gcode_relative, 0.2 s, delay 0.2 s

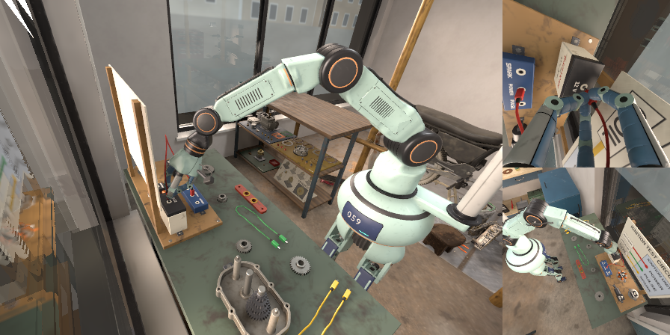R 658 -331 139, 45 -10 -89, 87 -15 46, 2, tips 0 -3 144, 12 5 145, -10 4 145. Base. Camera 818 234 613, -53 -65 -55, -81 58 9

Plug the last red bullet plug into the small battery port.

G91 G1 X-0.1 Y-0.1 Z-2.5 A0.0 B0.0 C0.0 S0.0
